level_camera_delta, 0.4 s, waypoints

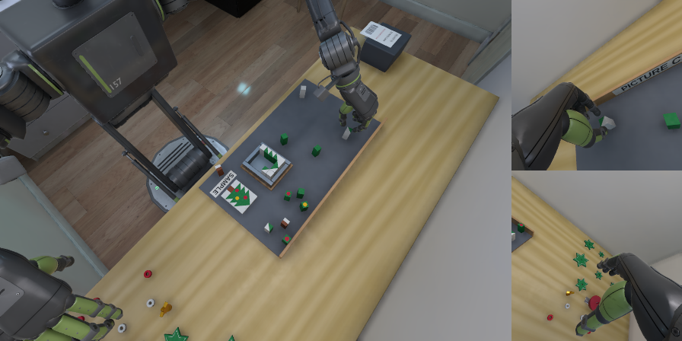R -266 398 -15, 0 100 0, 77 0 -64, 96, tips 15 -12 123, 21 106 124, 4 106 125, -13 107 122, -28 104 102. L 245 603 395, 0 100 0, -84 0 54, 11, tips 15 -28 125, 15 -65 125, 7 -43 74, -10 -40 66, -21 -39 59. Base. Camera 672, -4 92 40, 100 4 0

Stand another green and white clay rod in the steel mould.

R500500500500500500500 L504502502500503500501t500500500i500500500m500500500r500500500l500500500 B500500500
